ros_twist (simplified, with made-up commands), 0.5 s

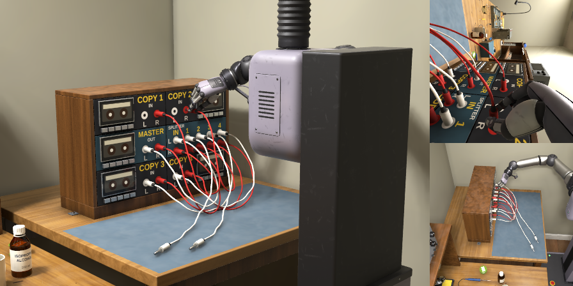R 604 -229 1068, 65 17 -74, -1 98 21, 5, tips 15 27 104, 13 52 106, 6 38 53, -8 36 47. Base. Camera -802 1023 1334, 71 -68 -19, -69 -72 0

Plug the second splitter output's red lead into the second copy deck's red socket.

twist: {linear: {x: -0.032, y: 0.003, z: -0.004}, angular: {x: 0.00, y: 0.00, z: 0.00}}
gripper: {position: 0.009}
thumb: {thumb_x: -0.002, thumb_y: -0.003, thumb_z: 0.000}
index: {index_x: -0.002, index_y: 0.003, index_z: 0.000}
middle: {middle_x: 0.000, middle_y: -0.005, middle_z: 0.011}
ring: {ring_x: 0.000, ring_y: -0.003, ring_z: 0.012}
cmd_vel: {linear: {x: 0.000, y: 0.000}, angular: {z: 0.000}}
